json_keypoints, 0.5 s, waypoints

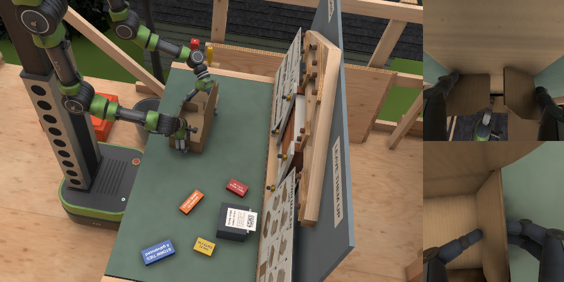R 519 -139 43, 31 -1 -95, -7 -100 -2, 31, tips 0 -25 130, 12 23 130, -12 23 131. L 533 75 48, -6 -72 -69, 99 -12 4, 126, tips 0 81 142, 12 -68 148, -12 -82 143. Base. Camera 703 -1162 1472, -5 60 -80, 98 16 6
{"right": {"points": [482.5, -138.3, 157.4, 521.0, -113.8, 43.6, 517.2, -164.2, 42.7], "thumb": [0.0, -24.7, 130.0], "index": [11.5, 23.1, 130.3], "middle": [-11.5, 22.7, 130.6]}, "left": {"points": [540.2, 161.2, 130.9, 605.0, 65.9, 50.5, 460.1, 84.1, 45.1], "thumb": [0.0, 80.6, 142.5], "index": [11.5, -68.2, 148.3], "middle": [-11.5, -81.6, 142.6]}, "base": [0.0, 0.0, 0.000]}

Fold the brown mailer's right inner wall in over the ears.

{"right": {"points": [485.5, -132.3, 143.7, 520.3, -134.6, 28.3, 518.0, -157.1, 30.3], "thumb": [0.0, -3.8, 119.0], "index": [11.5, 6.5, 124.0], "middle": [-11.5, 7.3, 124.1]}, "left": {"points": [540.0, 160.2, 129.3, 603.4, 65.2, 48.5, 460.9, 83.2, 43.4], "thumb": [0.0, 71.6, 146.3], "index": [11.5, -68.1, 148.4], "middle": [-11.5, -64.6, 149.5]}, "base": [0.0, -0.1, 0.000]}
